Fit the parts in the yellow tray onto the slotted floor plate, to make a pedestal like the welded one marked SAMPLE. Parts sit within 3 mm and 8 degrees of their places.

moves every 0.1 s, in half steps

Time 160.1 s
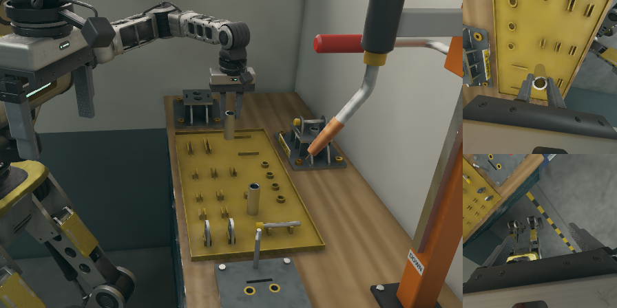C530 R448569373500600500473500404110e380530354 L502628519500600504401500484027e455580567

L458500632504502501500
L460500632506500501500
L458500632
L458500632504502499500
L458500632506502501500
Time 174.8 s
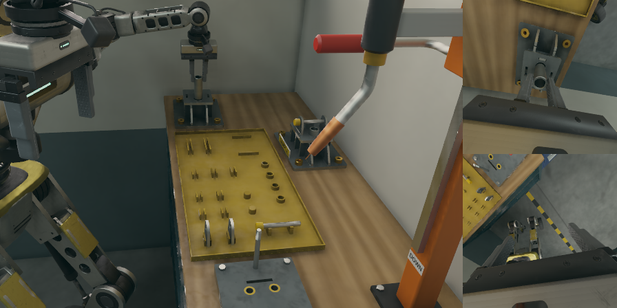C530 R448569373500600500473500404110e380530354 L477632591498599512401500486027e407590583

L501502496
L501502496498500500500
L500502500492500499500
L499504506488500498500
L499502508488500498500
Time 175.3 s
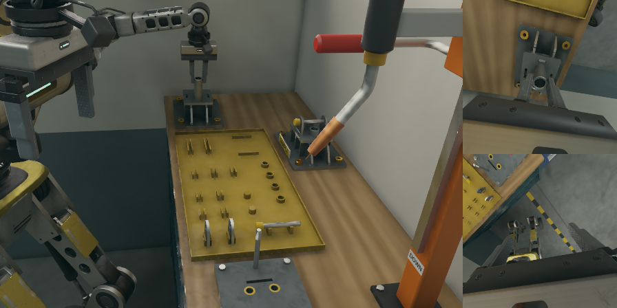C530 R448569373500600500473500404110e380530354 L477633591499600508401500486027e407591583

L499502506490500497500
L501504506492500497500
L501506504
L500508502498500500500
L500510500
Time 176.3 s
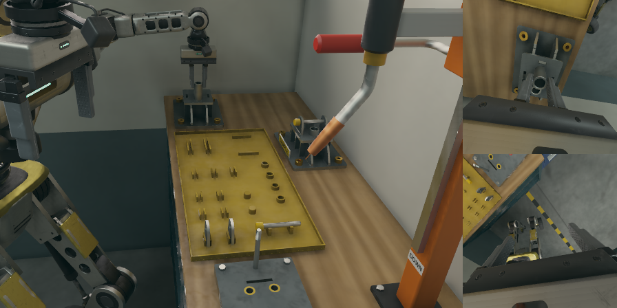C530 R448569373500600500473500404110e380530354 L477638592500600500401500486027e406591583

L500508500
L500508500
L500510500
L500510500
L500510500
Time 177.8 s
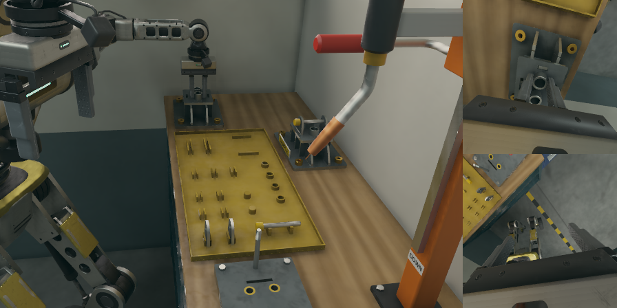C530 R448569373500600500473500404110e380530354 L477647592500600500401500486027e406592583

hold
hold
L500500500500500500514
L500500500500500500509
hold
hold
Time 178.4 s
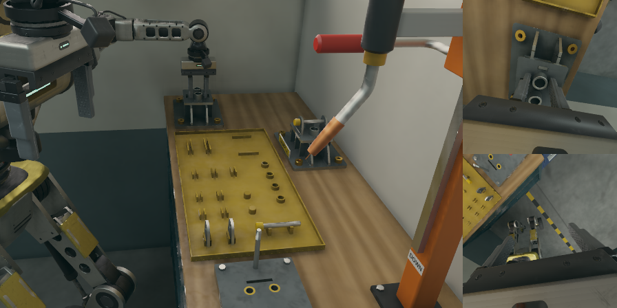C530 R448569373500600500473500404110e380530354 L477647592500600500401500486036e406592583

L500494500
L500478500
L501464494
L503462479
L507470459
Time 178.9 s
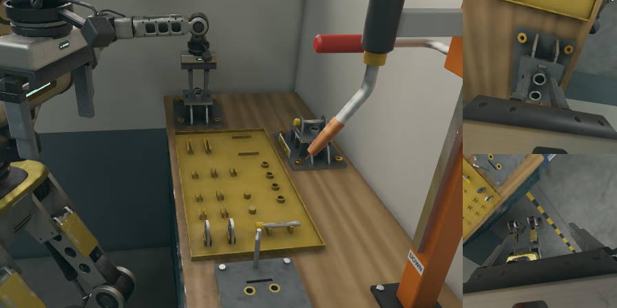C530 R448569373500600500473500404110e380530354 L478641591500600500401500486036e406591583

L513484426
L519494399
L523498380e534500500
L524500372500498500500
L524500370
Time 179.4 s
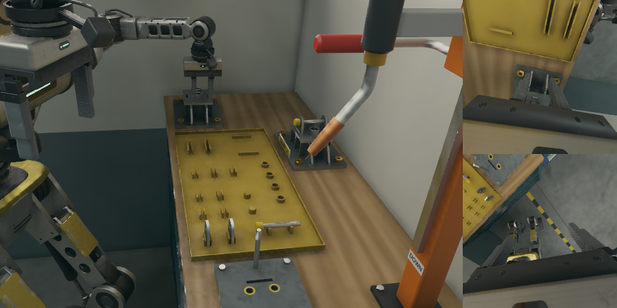C530 R448569373500600500473500404110e380530354 L483638563500600501401500486036e414590583

L521502368
L523500368
L525500368498498500500
L523500368
L524500370e601478453
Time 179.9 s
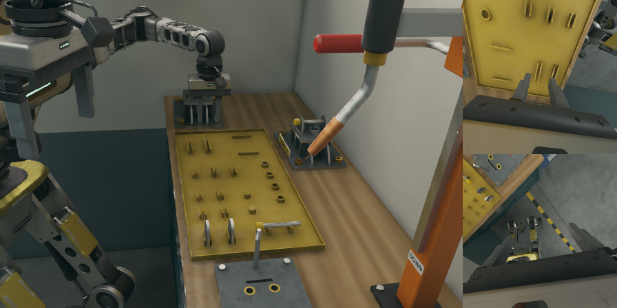C530 R448569373500600500473500404110e380530354 L489639527500600501401500485036e438586577

L524500370
L524500370
L523500368498498500500
L523498368e591484406
L524500370e580484399
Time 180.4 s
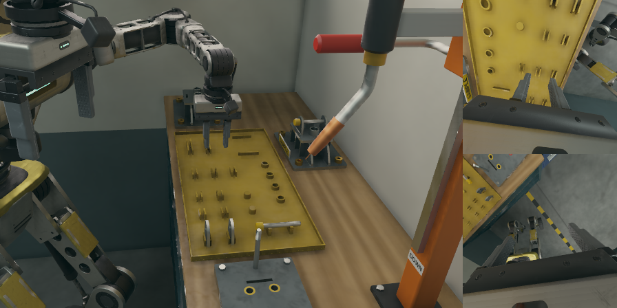C530 R448569373500600500473500404110e380529354 L496639490500600500401500484036e466581556

L524500370e571490390
L526500370e560496385
L525500368498498498500e549494377
L524500370
L523498376
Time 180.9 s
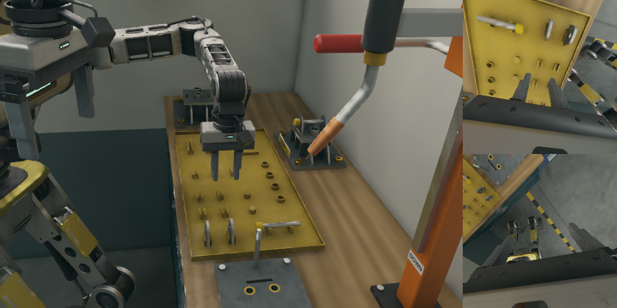C530 R448569373500600500473500404110e380530354 L502639454500600500401500483036e481579523

L521500395500500500500
L518508419
L512524452
L507536479
L505534493
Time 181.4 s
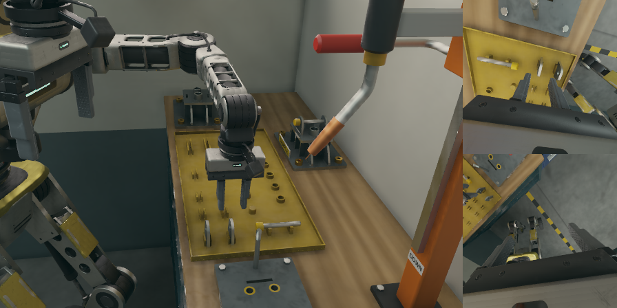C530 R448569373500600500473500404110e380530354 L505643435500600500402500483036e483583504

L502526500
hold
L500504502
hold
hold
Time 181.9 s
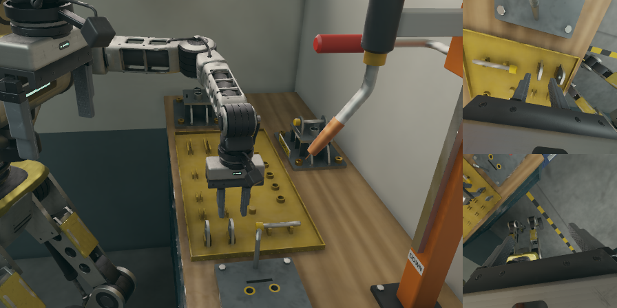C530 R448569373500600500473500404110e380530354 L505647435500600500401500483036e483585503

L500508500500500500494
L500520500e500502498
L500536500
L502544500
L500538500
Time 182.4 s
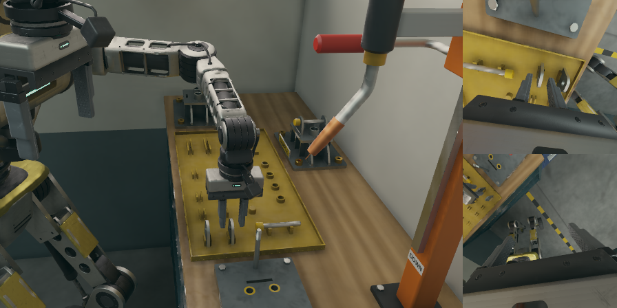C530 R448569373500600500473500404110e380529354 L506655435500600500401500483030e483587503

L500524500
L500512500
hold
hold
hold
L500500500500500500470
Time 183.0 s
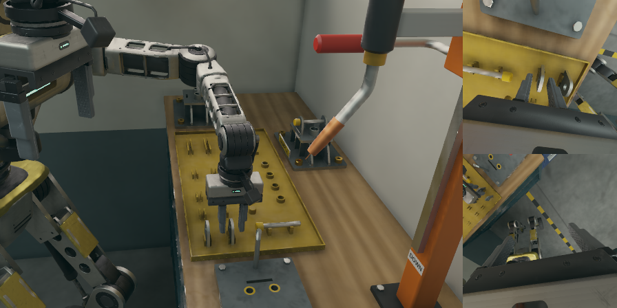C530 R448569373500600500473500404110e380529354 L506657435500600500401500483030e483589503

hold
hold
hold
L500490500
L500472500
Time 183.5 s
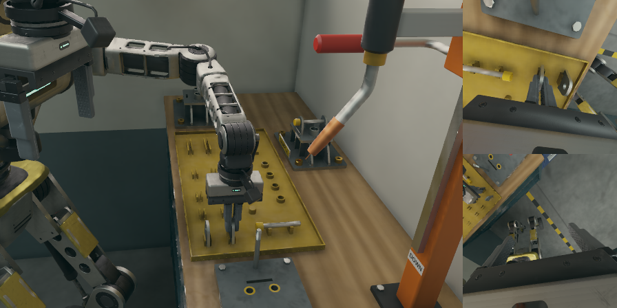C530 R448569373500600500473500404110e380529354 L506656435500600500401500483005e483589503

L499446504
L498420512
L496418535e499452540
L494438561
L489464590
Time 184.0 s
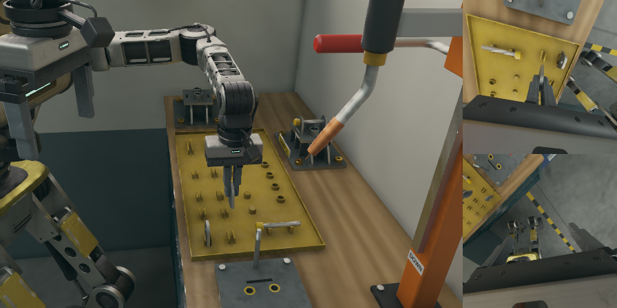C530 R448569373500600500473500404110e380529354 L504638445500600500401500483006e483579512

L486486615500502500500
L486498627
L484500629e461500620
L484500629e450496613
L484500629
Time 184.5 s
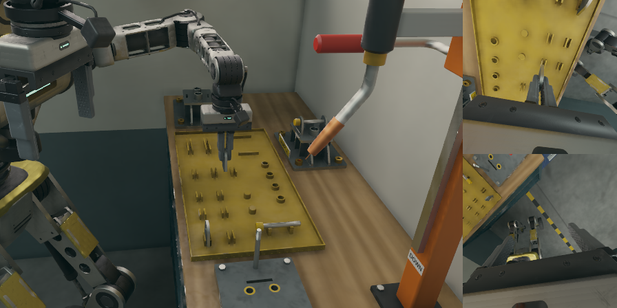C530 R448569373500600500473500404110e380530354 L500637480501600499401501484005e474579544

L484500631
L484500631502502502500
L484500631
L484500629
L484502629
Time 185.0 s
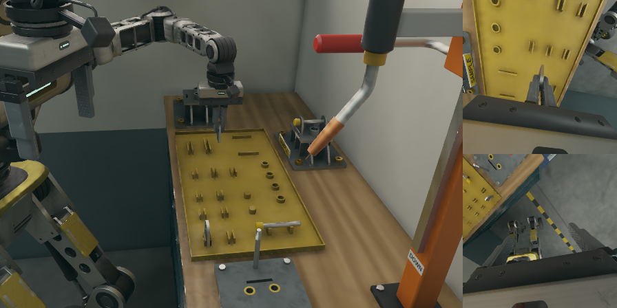C530 R448569373500600500473500404110e380530354 L496637515500600500401500485005e452583569

L484502629500502500500
L484500631
L484500629
L484500629
L484498629
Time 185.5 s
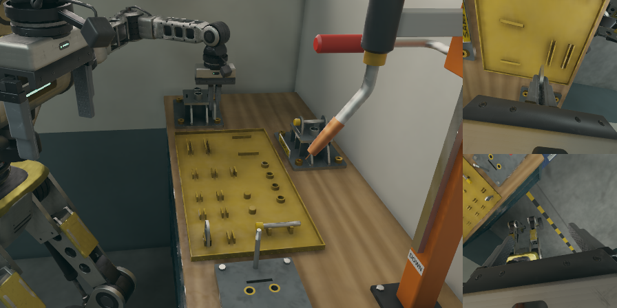C530 R448569373500600500473500404110e380530354 L491637551500600499401500485005e428587581

Re500500498 L484500629e443516511
L484500629502502500500
L486500627
L484500627
L486498615
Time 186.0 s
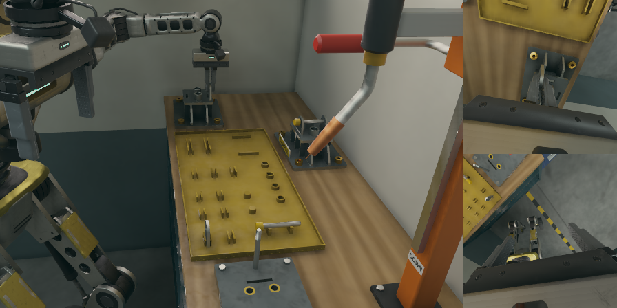C530 R448569373500600500473500404110e380530353 L487637586500600499401500486005e416590583

L490500596
L494500567
L497500537
L500504516
L502510504
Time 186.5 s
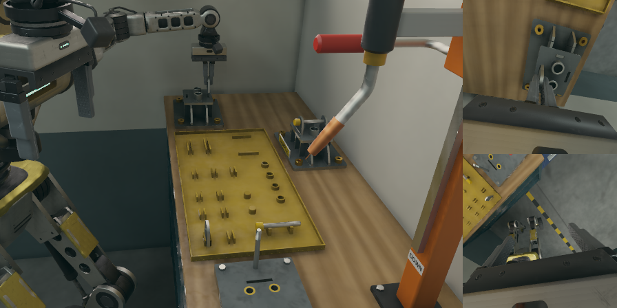C530 R448569373500600500473500404110e380530353 L485638599500600500401500486005e415589583

L502510500
hold
hold
L500500498
hold
L502502500
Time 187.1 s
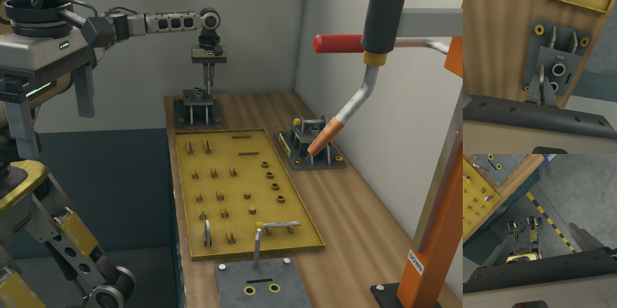C530 R448569373500600500473500404110e380530353 L485639599500600500401500486006e415589583

L502506502
L502508502e500508498
L500508500
L500506500
L498504500
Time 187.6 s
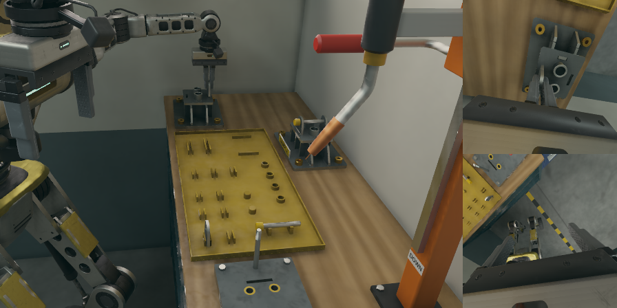C530 R448569373500600500473500404110e380529353 L486641599500600500401500486006e415590583

L496502499
L494502499
L496504501
L500504502
L502506500
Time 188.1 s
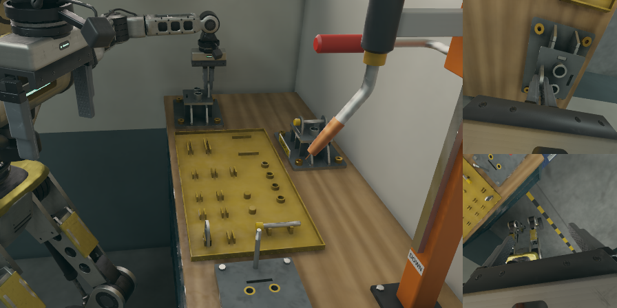C530 R448569373500600500473500404110e380530353 L485642599500600500401500486006e415590583

L502506500
L502504500
hold
L500500500
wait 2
L500500500500500500524
hold
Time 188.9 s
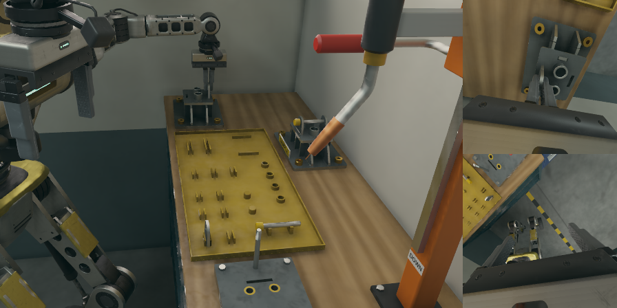C530 R448569373500600500473500404110e380530353 L485643599500600500401500486017e415590583

hold
hold
L500490500
L500474500
L499454496
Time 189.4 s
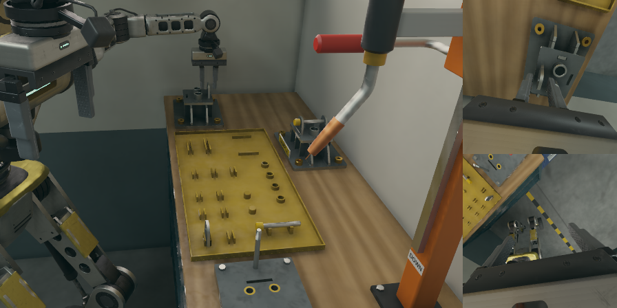C530 R448569373500600500473500404110e380530353 L485640599500600500401500486030e415590583

L501436492
L503442475
L504468449
L504488419
L504498393
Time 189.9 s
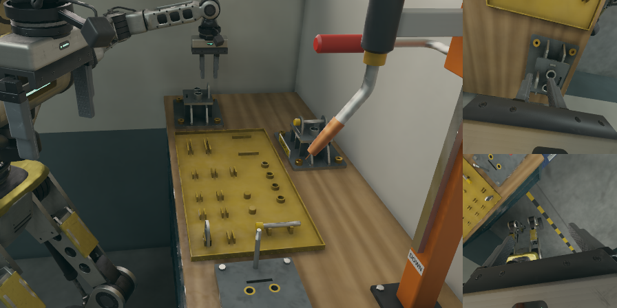C530 R448569373500600500473500404110e380530353 L486629588500600500401500486030e416589583

L504500374e510502499
L505500366498498500500e524502497
L507500366
L507500366
L505502364
